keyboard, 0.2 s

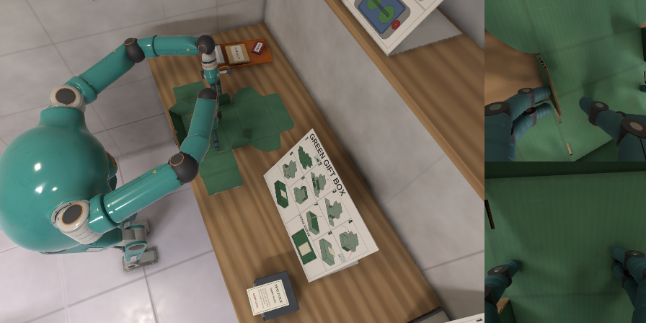R -95 1112 722, 0 100 0, -35 0 94, 112, tips 0 -65 145, 12 63 146, -12 65 146. L -76 1060 872, 16 94 -29, 1 -30 -95, 34, tips 0 26 145, 12 -26 147, -12 -24 147. Base. Camera 1979, 3 88 47, 100 -3 0

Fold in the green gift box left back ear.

R> x2 index 0 1 0 L> d13 f4 s23 k1 q7 j2 x1 index 0 1 -1
